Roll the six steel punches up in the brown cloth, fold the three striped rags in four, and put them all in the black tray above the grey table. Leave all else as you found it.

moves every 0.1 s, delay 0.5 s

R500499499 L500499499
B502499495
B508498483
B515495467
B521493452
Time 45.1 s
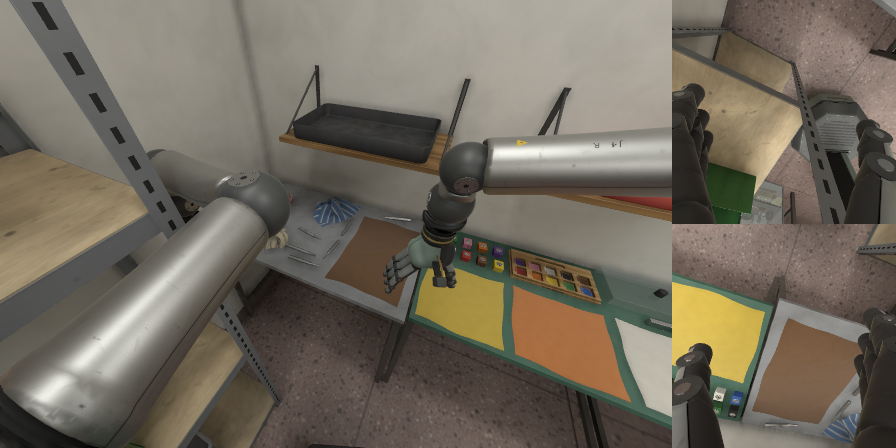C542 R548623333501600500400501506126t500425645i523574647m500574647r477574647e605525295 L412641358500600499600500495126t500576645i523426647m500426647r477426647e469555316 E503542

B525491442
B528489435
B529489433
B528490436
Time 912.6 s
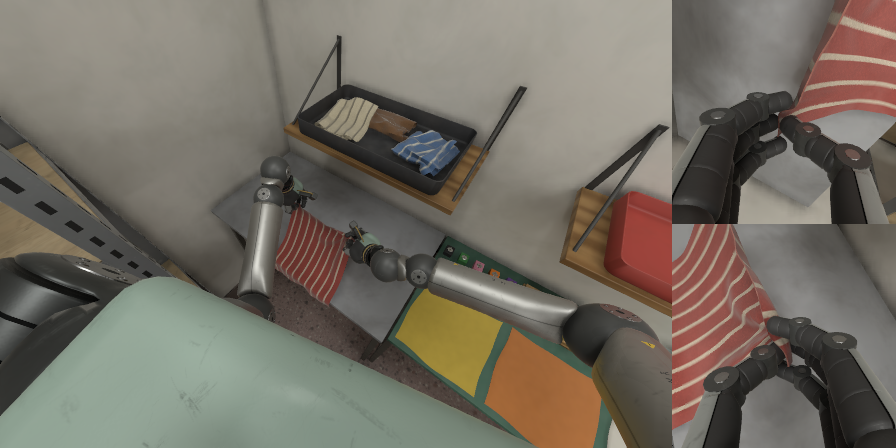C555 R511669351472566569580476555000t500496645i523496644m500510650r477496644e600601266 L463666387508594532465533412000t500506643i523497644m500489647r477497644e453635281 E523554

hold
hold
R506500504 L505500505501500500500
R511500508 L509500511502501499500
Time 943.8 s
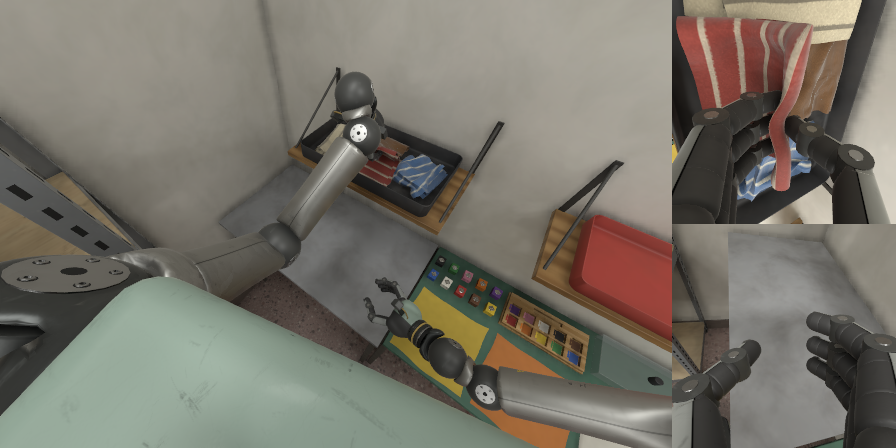C555 R527673308447543573571476566040t500470645i523528647m500528647r477528647e623599236 L524610392531584545550445567002t500508643i523492645m500489646r477492645e466614313 E523554

L504505507496500503500
L505506508495500503500
L505505507495500504500
L505505507495500504500
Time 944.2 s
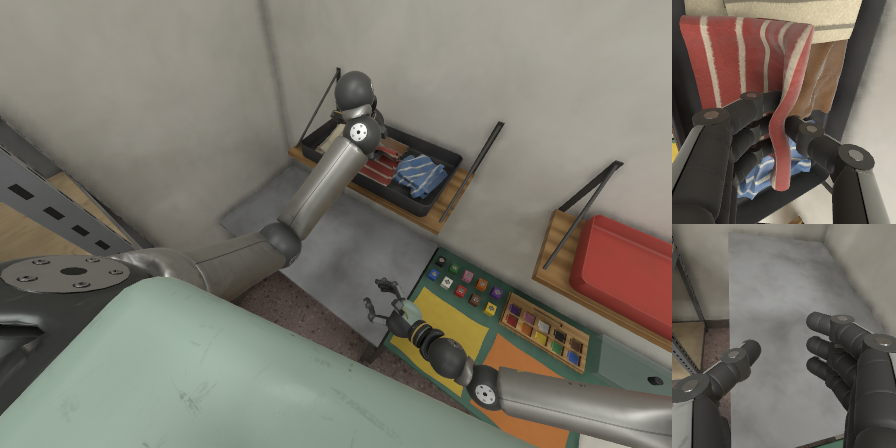C555 R527673308447543573571475566040t500470645i523528647m500528647r477528647e623599236 L525609392531584545550445567002t500508643i523492645m500489646r477492645e467614314 E523554

L505505507495500503500
L504505506495500503500
L504505505495500503500
L503505505496500502500
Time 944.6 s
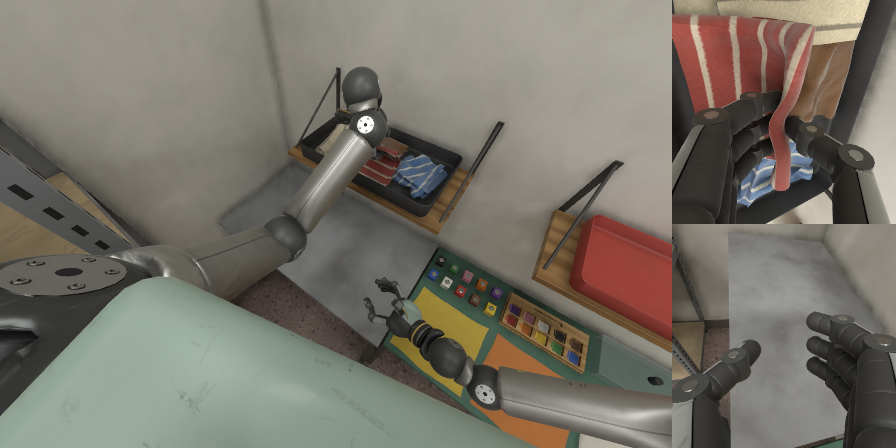C555 R527673308447543573571475566040t500470645i523528647m500528647r477528647e623599236 L527612396526588539553453571002t500508643i523492645m500489646r477492645e470610316 E523554

L502505504497500502500
L502504504497500502500
L503504504497500502500
L502504504497500502500
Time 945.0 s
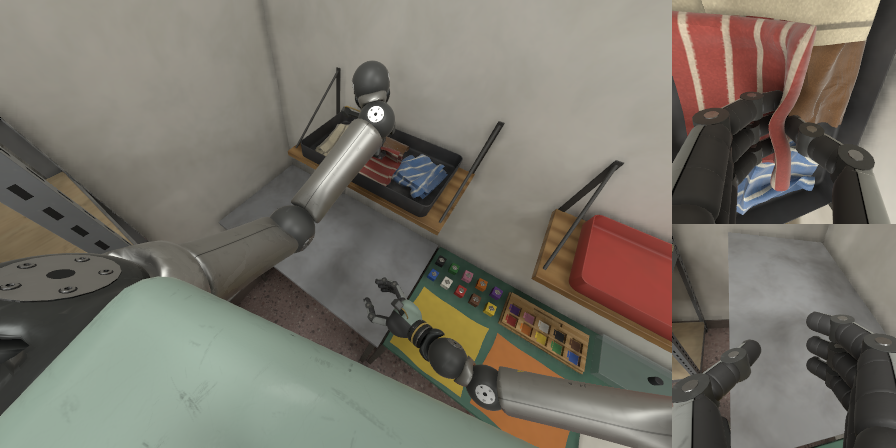C555 R527673308447543573571475566040t500470645i523528647m500528647r477528647e623599236 L529615399521592532555462574002t500508643i523492645m500489646r477492645e475604319 E523554

L502505503497500502500
L502504503497500502500
L502504503497500502500
L500502501498500501500
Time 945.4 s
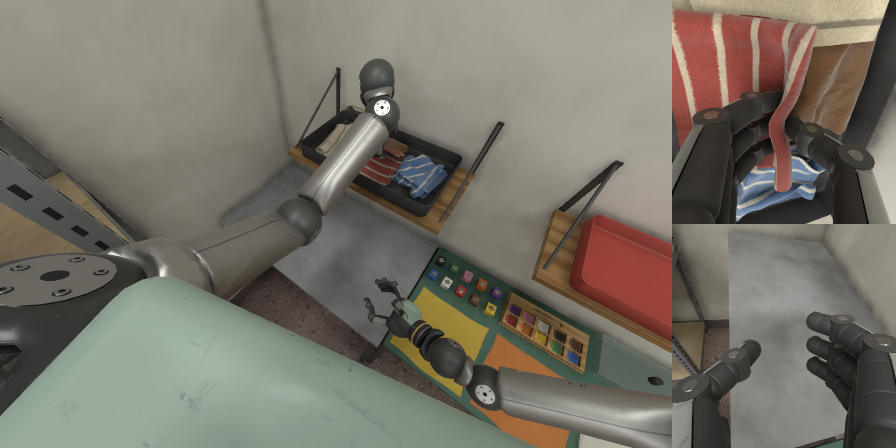C555 R527673308447543573571475566040t500470645i523528647m500528647r477528647e623599236 L531618401518595527556468576002t500508643i523492645m500489646r477492645e479601320 E523554

L499500499
hold
hold
hold
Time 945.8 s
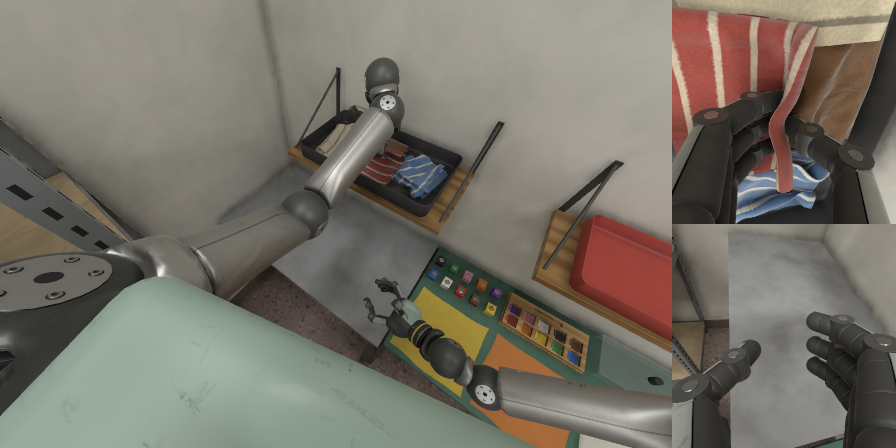C555 R527673308447543573571475566040t500470645i523528647m500528647r477528647e623599236 L532620403515596522557474578002t500508643i523492645m500489646r477492645e482596321 E523554

hold
hold
L498499499
hold
hold
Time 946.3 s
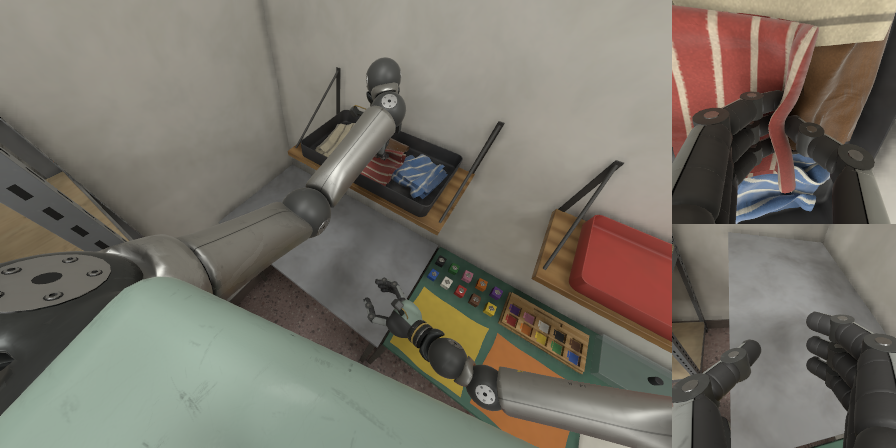C555 R527673308447543573571475566040t500470645i523528647m500528647r477528647e623599236 L532621403515597521557474578002t500508643i523492645m500489646r477492645e482596321 E523554

hold
L499498500t500497499i500500499m500504499r500501500
L501498502499500500500t500505501i500494501m500497500r500495501
L502498503t500513502i500487501m500491500r500488501
L502497502t500516502i500486501m500488500r500486501
L501497502500500501500
L501497502
L501497502
L501496502
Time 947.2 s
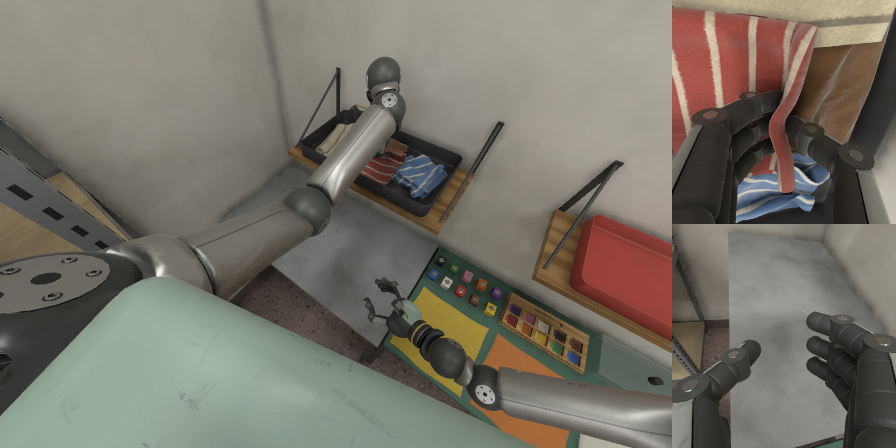C555 R527673308447543573571475566040t500470645i523528647m500528647r477528647e623599236 L533620404515597520557475578004t500510643i523490645m500488647r477490646e484594322 E523554

L500494502
L500492502501500499500
L500491502
L500490501502500498500
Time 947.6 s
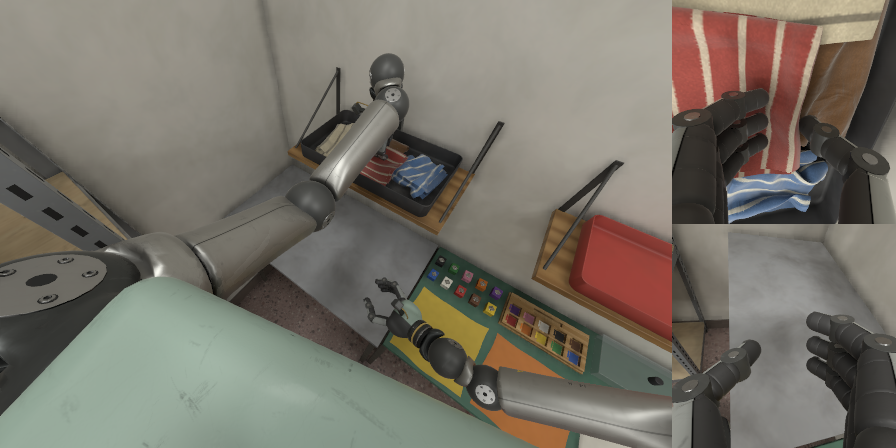C555 R527673308447543573571475566040t500470645i523528647m500528647r477528647e623599236 L534620405514597520558476578029t500524645i523478646m500477647r477478647e485592323 E523554

L500488500503500498500
L498486498504500497500
L496483497505500496500
L495482495506500495500
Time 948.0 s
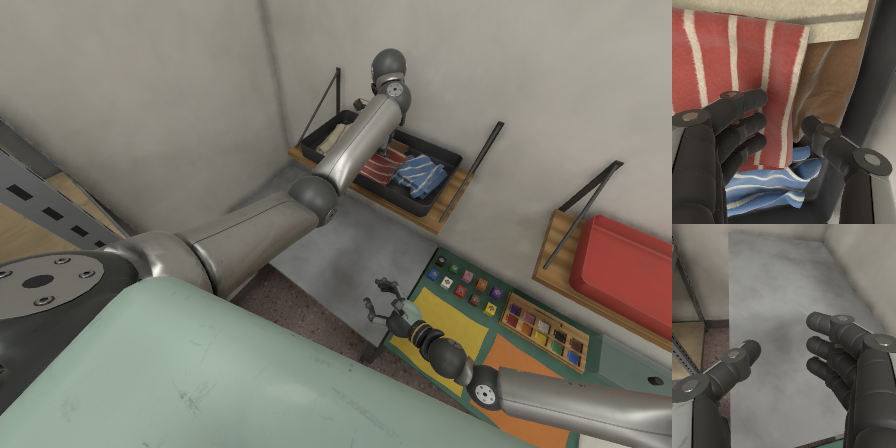C555 R527673308447543573571475566040t500470645i523528647m500528647r477528647e623599236 L535617407515597521558475578030t500525645i523477646m500477647r477477647e486589323 E523554

L495480494506500495500
L495481494506500496500
L496489496504500497500
L498496498
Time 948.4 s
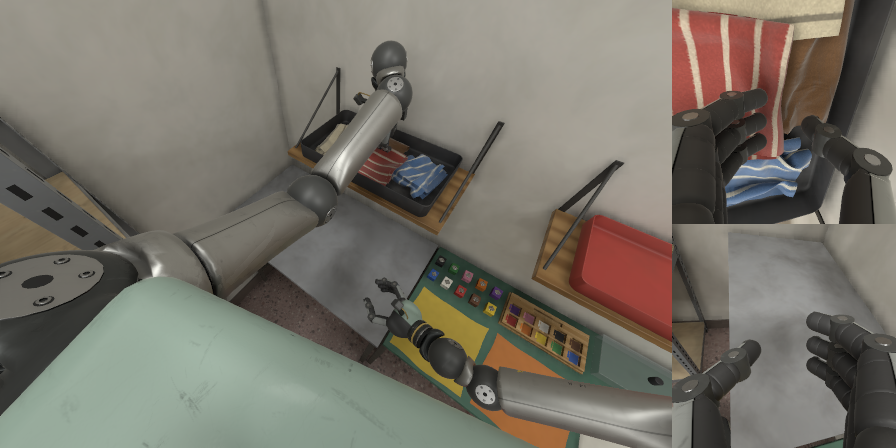C555 R526673308447543573571476566040t500470645i523528647m500528647r477528647e623599236 L535612407518595525557469576030t500525645i523477646m500477647r477477647e484591323 E523554

hold
hold
Rt500499500i500502500m500502500r500502500 L488492489506501497500t500502500i500498500m500498500r500498500
Rt500495500i500505500m500505500r500505500 L478485478512501494500t500505500i500495500m500495500r500494500
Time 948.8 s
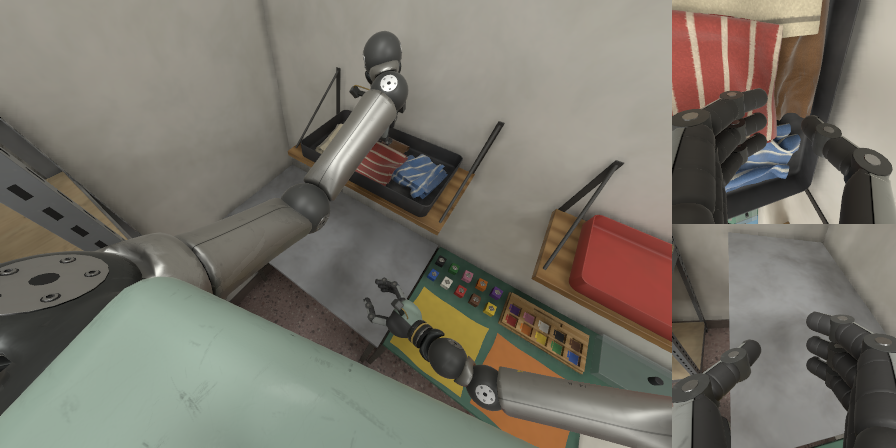C555 R527673308447543573571475566040t500470645i523528647m500528647r477528647e623599236 L534604405524591534554458573030t500525645i523477646m500477647r477477647e481596323 E523554

Rt500492500i500508500m500509500r500509500 L473484473514502493500t500508500i500491500m500492500r500491500
Rt500489500i500511500m500511500r500511500 L472484473514502493500t500511500i500489500m500489500r500489500
Rt500488500i500512500m500512500r500512500 L473488473513502494500t500512500i500488500m500488500r500488500
Rt500487500i500512500m500512500r500512500 L474492472511503495500t500513500i500488500m500488500r500488500
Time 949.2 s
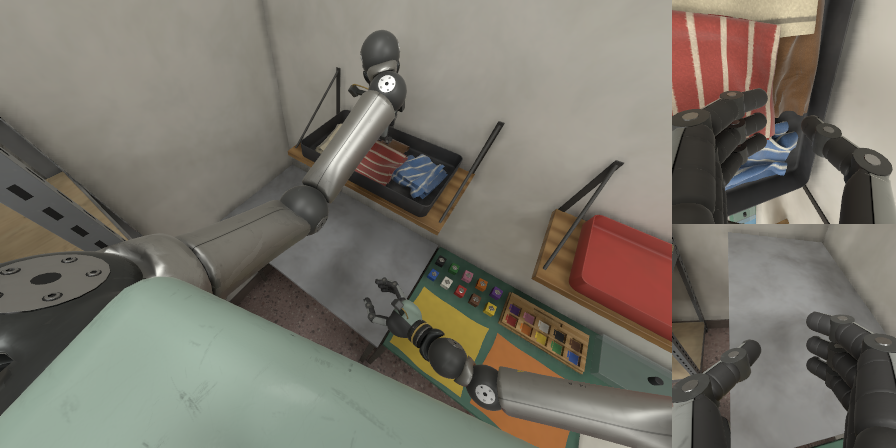C555 R527673308447543573571476566040t500470645i523528647m500528647r477528647e623599236 L533603405526590535554456572030t500525645i523477646m500477647r477477647e478599322 E523554

Rt500487500i500512500m500512500r500512500 L473498470508504498500t500513500i500488500m500488500r500488500
Rt500487500i500512500m500512500r500512500 L472503469506505500500t500513500i500488500m500488500r500488500
Rt500487500i500512500m500512500r500512500 L471506467505505501500t500513500i500488500m500488500r500488500
Rt500486500i500512500m500512500r500512500 L471508467505505501500t500513500i500488500m500488500r500488500
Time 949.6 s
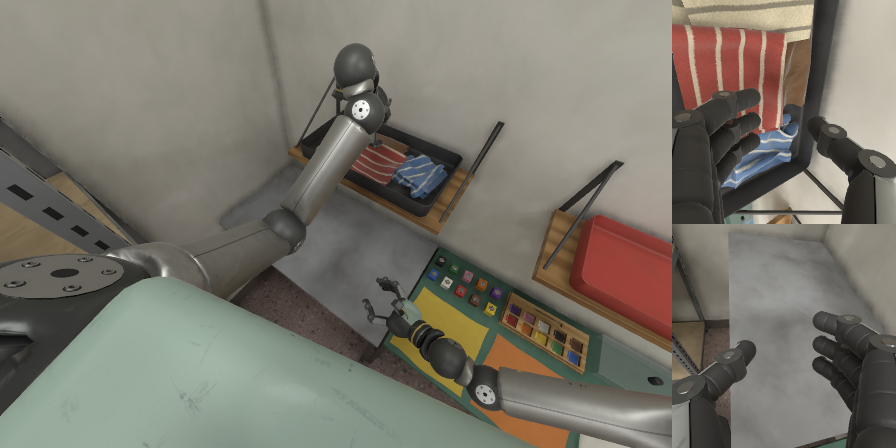C555 R527673308447543573571475566057t500462645i523537647m500537647r477537647e623599237 L523596394536578552550437560047t500533645i523468646m500468647r477468647e464613316 E523554

Rt500487500i500512500m500512500r500512500 L471509468505505501500t500514500i500488500m500488500r500488500
Rt500488499i500512499m500512499r500512499 L472510468504505502500t500511500i500488500m500488500r500488500
Rt500490500i500512499m500510499r500512499 L476516472502505504500t500511500i500488500m500488500r500488500
Rt500489500i500507501m500508500r500510500 L479525476499506506500t500512499i500490500m500489499r500489499
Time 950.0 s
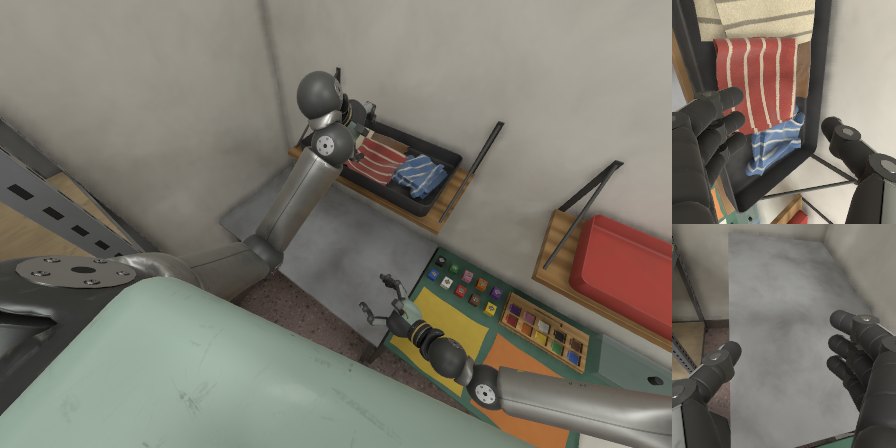C555 R527673308447543573571476566085t500448645i523551647m500551647r477551647e623599236 L511596381541570559552429548075t500547645i523454647m500454647r477454647e451623306 E523554

Rt500492500i500506500m500507500r500506500 L482531480497507507500t500514499i500490500m500492500r500489499
Ri500503500r500503500 L484535483496506507500t500510500m500493500r500493500
Rt500498500 L485536484496506508500i500495500m500495500r500495500
L485536484496506508500m500497500
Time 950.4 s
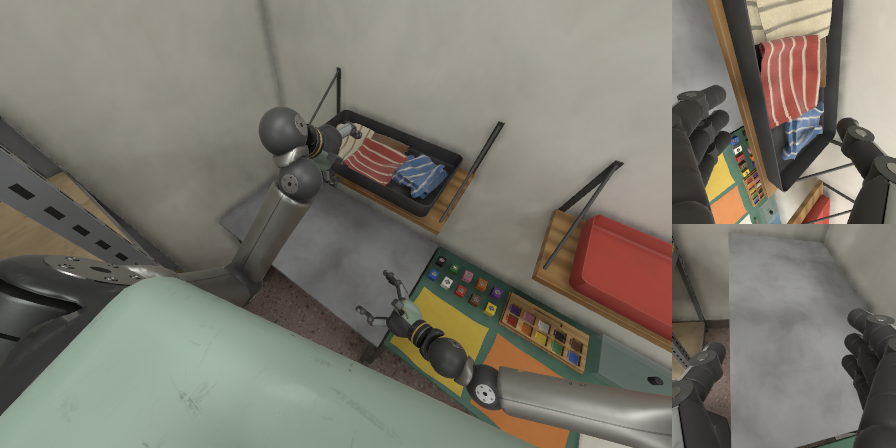C555 R527673308447543573571475566113t500435645i523565647m500565647r477565647e623599237 L499601367544567560557427539103t500560646i523439647m500440647r477439647e441631293 E523554

Rt500499500i500501500 L485535484497506508500t500501500
L486535484497506508500
L485535484496506508500
L486533485496506507500
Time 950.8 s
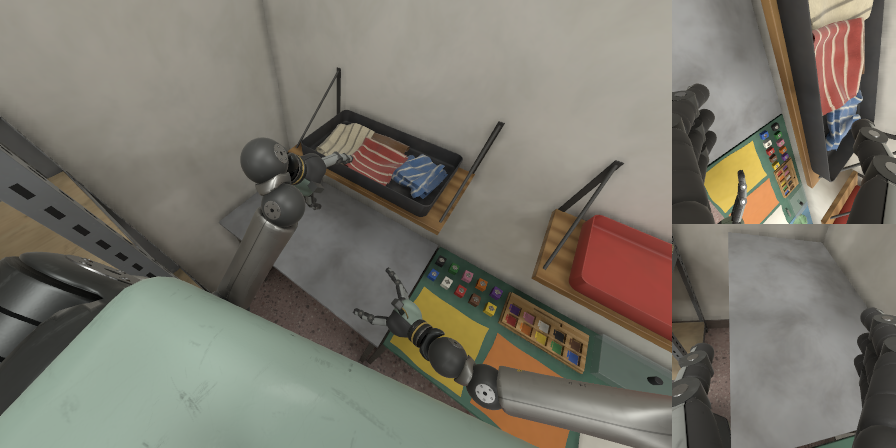C555 R527673309447543573571475566126t500426645i523573647m500574647r477574647e623599237 L492615359542573553567435536126t500574645i523428647m500428647r477427646e438636279 E523554

L492520491498503504500
hold
L499500499
hold
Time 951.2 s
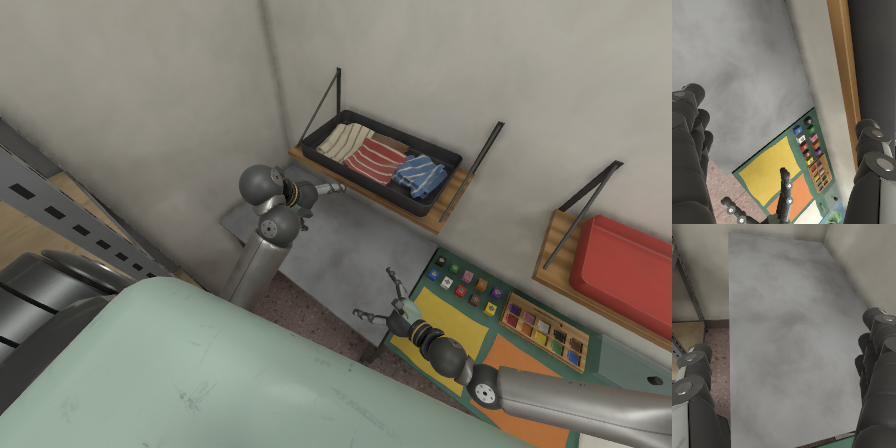C555 R527673309447543573571475566126t500424645i523574646m500574647r477574646e623599237 L486631352538581545578446532126t500576645i523426647m500426647r477426647e436638266 E523554

L500496500t500498500i500502500m500502500r500502500
L506481504503501498500t500495500i500505500m500505500r500505500
L513464509506501497500t500492500i500508500m500508500r500508500
L516457511507501496500t500490500i500510500m500510500r500510500
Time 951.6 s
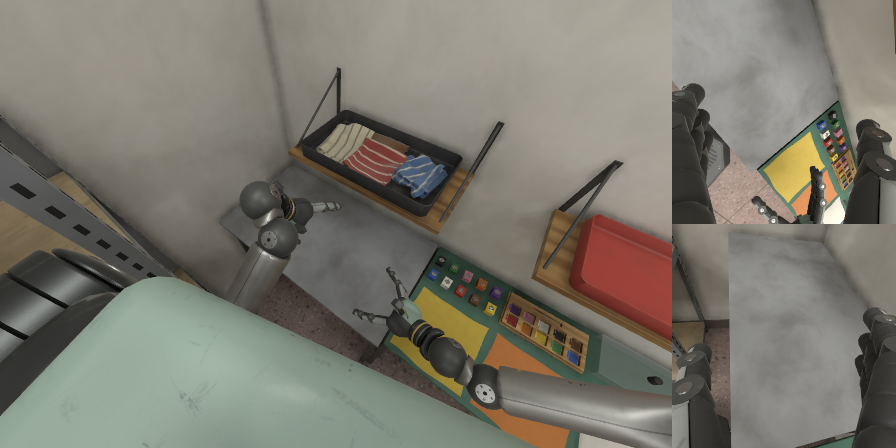C555 R527673309447543573571475566126t500424645i523574647m500574647r477574646e623599237 L483639349535584542582451530126t500576645i523426647m500426647r477426647e436638262 E523554

L516456512507501495500t500490500i500511500m500510500r500511500
L516457512507501495500t500492500i500511500m500510500r500511500
L516457511507501496500t500493499i500511499m500510499r500511499
L519459511507502496500t500494500i500511500m500510500r500511500
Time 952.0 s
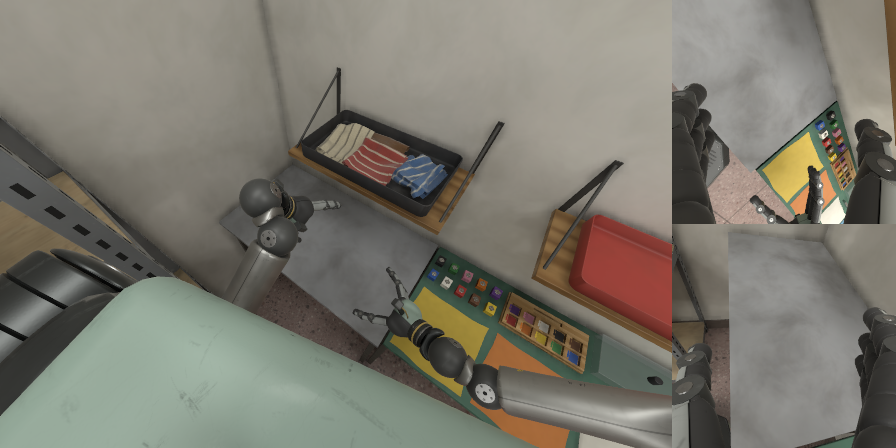C555 R527673309447543573571475566126t500424645i523574647m500574647r477574646e623599237 L485633350537582544581448528125t500572645i523430647m500430647r477430647e435638268 E523554

L524463513507502497500t500494500i500511500m500510500r500511500
L533475515504504501500t500493499i500511500m500511500r500511500
L540486516501506505500t500492499i500512500m500511500r500512500
L544491517500506506500t500491500i500512500m500511500r500512500
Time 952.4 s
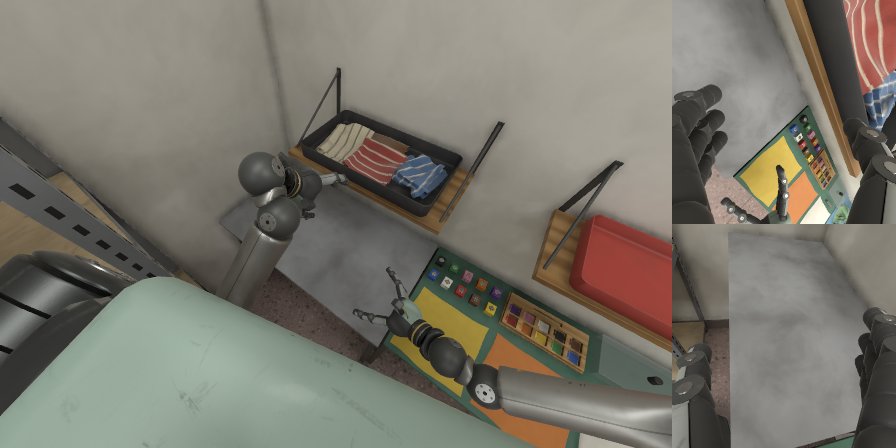C555 R527673309447543573571475566126t500424645i523574647m500574647r477574646e623599237 L492614356542574552578441521102t500562646i523443647m500442647r477443647e438635282 E523554

L544493517500506506500t500490500i500512500m500511500r500512500
L544493516500507506500t500490500i500512500m500512500r500512500
L544494515500507506500t500490500i500512500m500512500r500512500
L544494515500507506500t500490500i500512500m500512500r500512500
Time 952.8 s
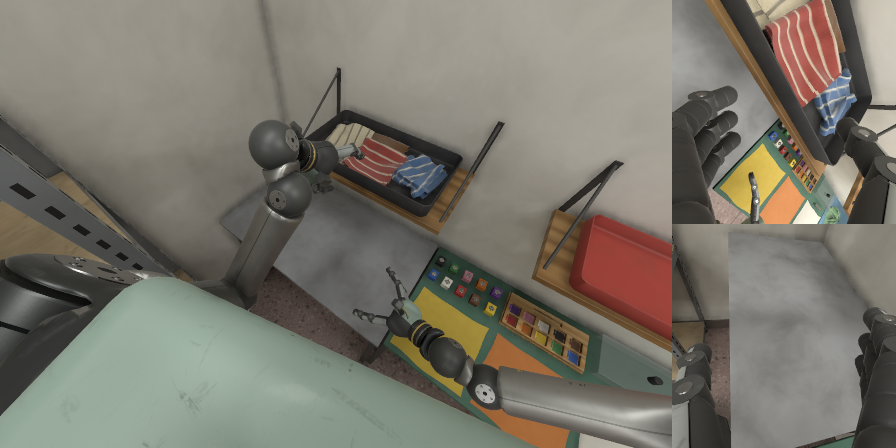C555 R527673309447543573571475566126t500424645i523574647m500574647r477574646e624599237 L505601363545570555579440513083t500555645i523456647m500454647r477456647e447629297 E523554

L543496516500507506500t500490500i500505500m500511500r500505500
L538501514499506506500t500489500i500505500m500506500r500505500
L532506512497505505500t500488500m500504500r500503500
L528510511497504505500t500488500
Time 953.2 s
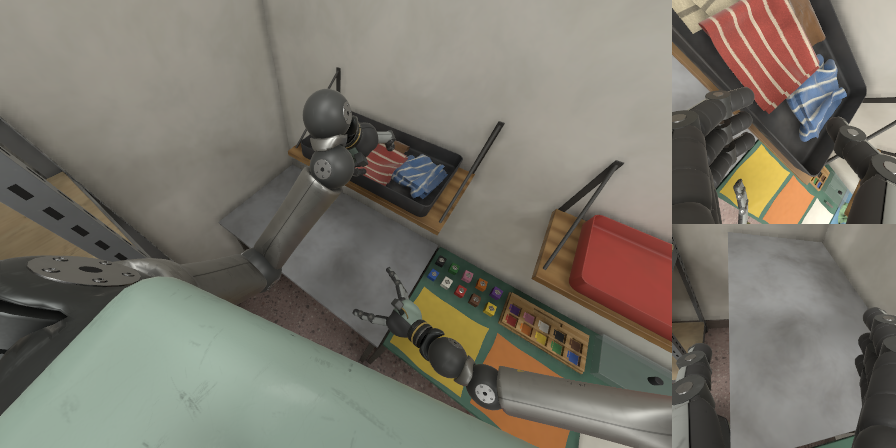C555 R527673308447543573571475566126t500424645i523574647m500574647r477574646e623599236 L524598371543575550585448505060t500545645i523470647m500467647r477469647e461621307 E523554

L526512510497504505500t500498500m500502500r500501500
L525513510496505505500t500496498i500503499m500503499r500503499
L525513510496505505500t500497500i500501500m500501500r500501500
L525513511496504506500t500495500
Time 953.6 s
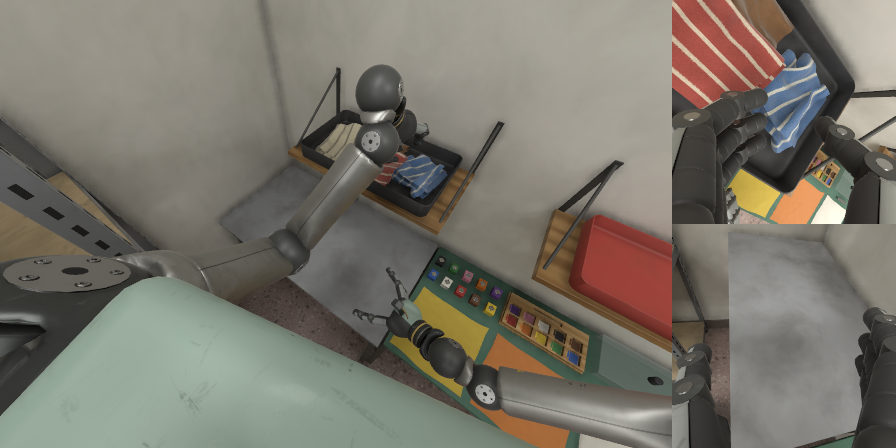C555 R527673308447543573571475566126t500424645i523574647m500574647r477574646e623599236 L543598378539580544590457498038t500534645i523478647m500478647r477478647e476612311 E523554

L525513511496504506500i500499500m500499500r500499500
L525512510497504505500t500499500i500501500m500500499r500501500
L522512509497504505500t500498500i500499500m500499500r500499500
L513507505t500498500
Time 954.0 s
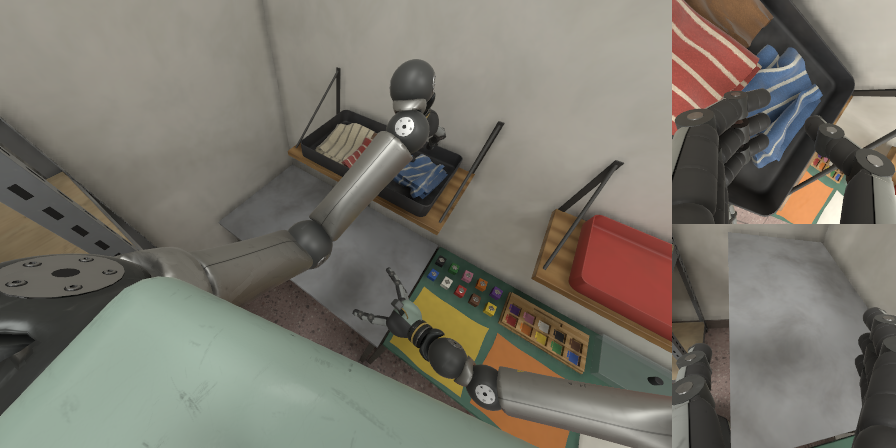C555 R527673308447543573571475566126t500424645i523574647m500574647r477574646e623599236 L555604383535586536593465494029t500527645i523481646m500481647r477481646e487605311 E523554

Li500499500r500499500
hold
hold
L498499499500500500500
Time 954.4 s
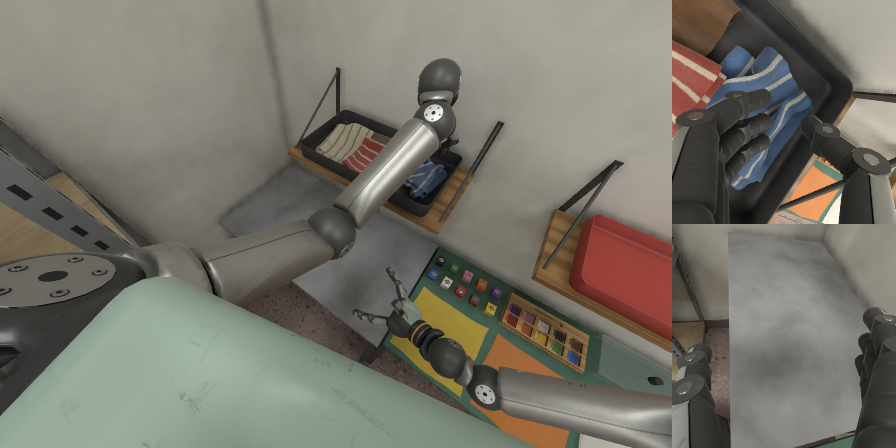C555 R526673308447543573571475566126t500424645i523574647m500574647r477574646e623599236 L567610388529591529596473490025t500524645i523481646m500481646r477481646e498594311 E523554

hold
L500502500500503501500t500499500m500501500
L501508502501508502500t500496499i500502500m500502500r500502500
L502512503501512503500t500499500i500501500r500501500
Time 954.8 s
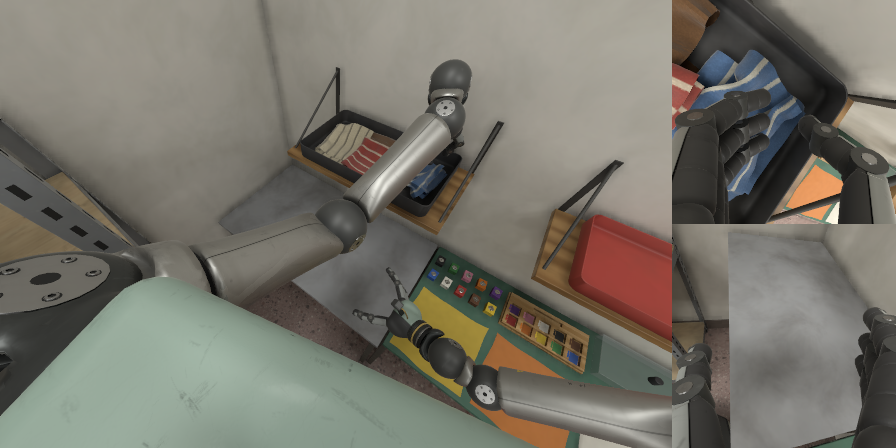C555 R526673308447543573571475566126t500424645i523574647m500574647r477574646e623599236 L569612389528592528596474489024t500522645i523480647m500480647r477480646e499593311 E523554

L502513503501513504500t500498500
L501511503501510503500t500500501i500501500r500501500
L500508502501506501500
L500506500
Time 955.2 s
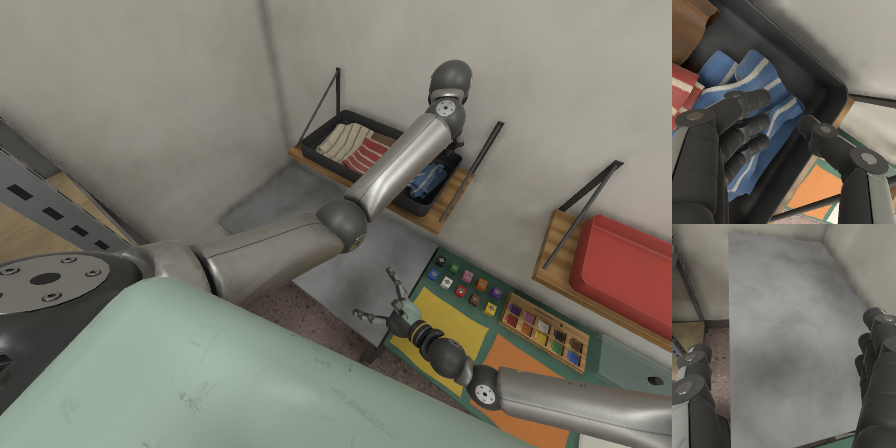C555 R526673308447543573571476566126t500424645i523574647m500574647r477574646e623599236 L569613389528592527596476485024t500521645i523480647m500480647r477480646e499592311 E523554

L499506499500501500500
L499505499500501500500t500500499
L499505499500501500500
L499504499500501500500
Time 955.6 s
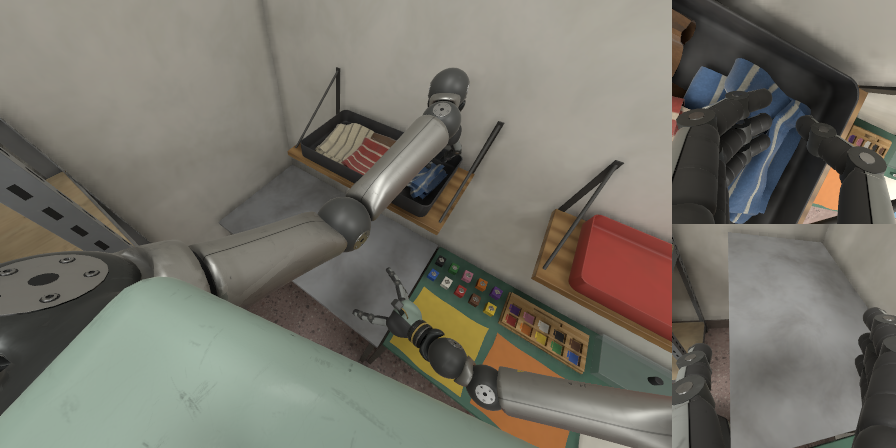C555 R526673308447543573571475566126t500424645i523574647m500574647r477574646e623599236 L571619391527593524593481469020t500520645i523481646m500482647r477481646e500591311 E523554

hold
hold
hold
hold
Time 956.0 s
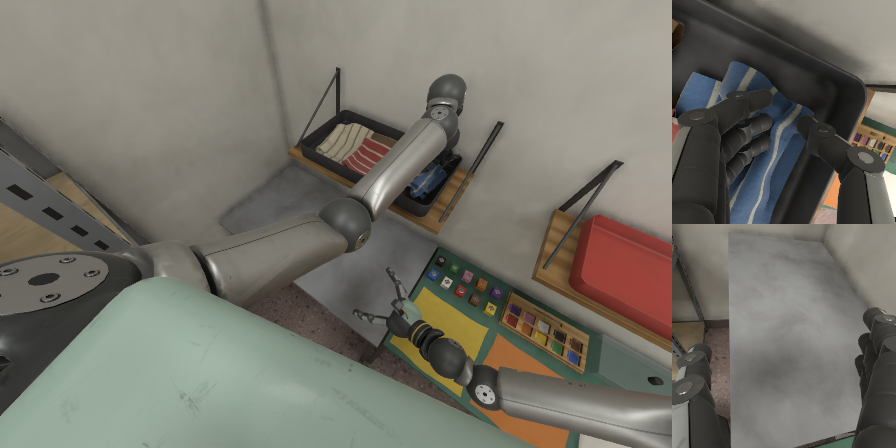C555 R526673308447543573571475566126t500424645i523574647m500574647r477574646e623599236 L572622391527593523593481467020t500520645i523482646m500482647r477482646e501591311 E523554

L498499499t500499500i500501500m500502500r500501500
L499500499t500496500i500505500m500505500r500504500
hold
L499500499t500496500i500505500m500505500r500504500
Lt500496500i500505500m500505500r500505500
L499500499t500496500i500505500m500505500
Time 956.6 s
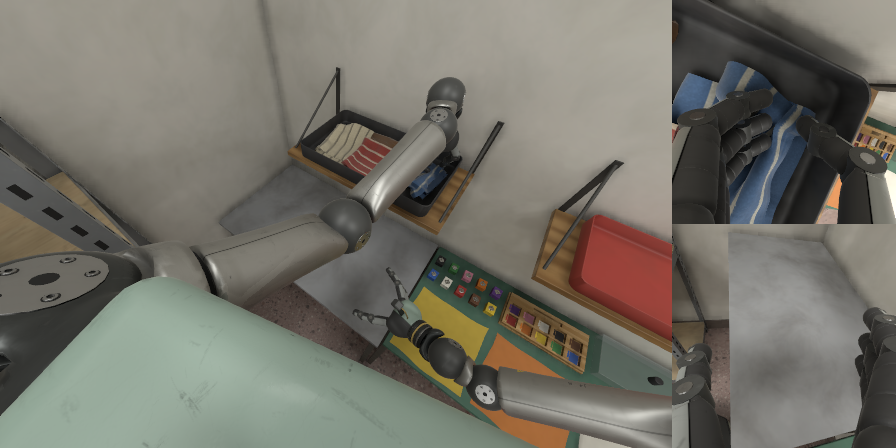C555 R526673308447543573571475566126t500424645i523574647m500574647r477574646e623599236 L572623391527593523592481466020t500520645i523482646m500482647r477482646e501591310 E523554

Lt500496500i500505500m500505500r500505500
L498500499t500496500i500505500m500505500r500505500
L498500499t500496500i500505500m500505500r500505500
Lt500496501i500505500m500506500r500505500
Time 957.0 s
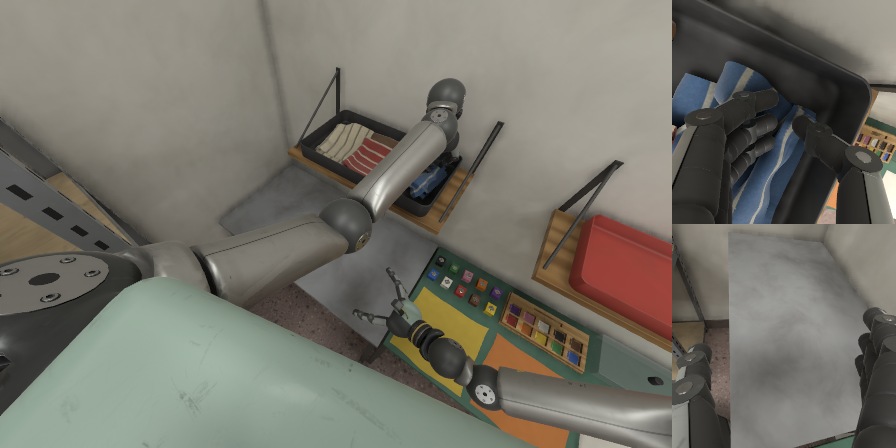C555 R526673308447543573571475566126t500424645i523574647m500574647r477574646e623599236 L572623391527593523592481466010t500516644i523487647m500488647r477486646e501591310 E523554

Lt500496501i500505500m500506500r500505500
Lt500496500i500505500m500506499r500505500
Lt500494500i500505500m500505499r500505500
Lt500493499i500503500r500504500
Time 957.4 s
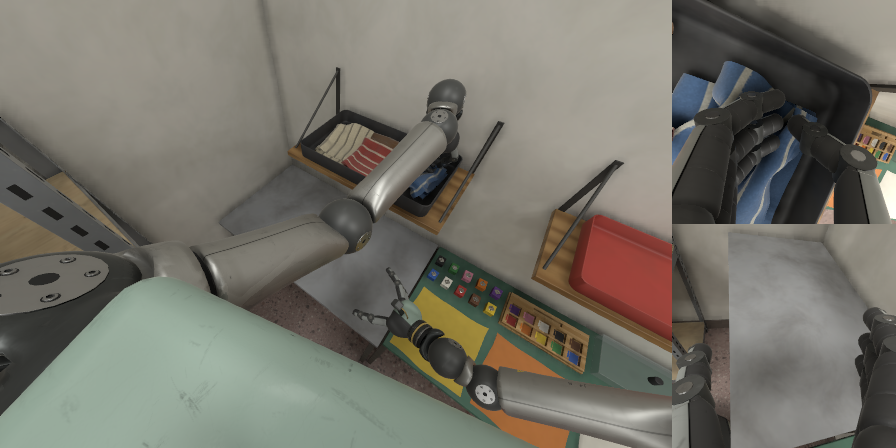C555 R526673308447543573571475566126t500424645i523574647m500574647r477574646e623599236 L572624391527593523592481466001t500511644i523493647m500493647r477492647e501591310 E523554

Lt500493499r500503500
Lt500494497i500502499m500507497r500502499
Lt500490495i500504498m500510496r500505498
Lt500485493i500507497m500512495r500507497
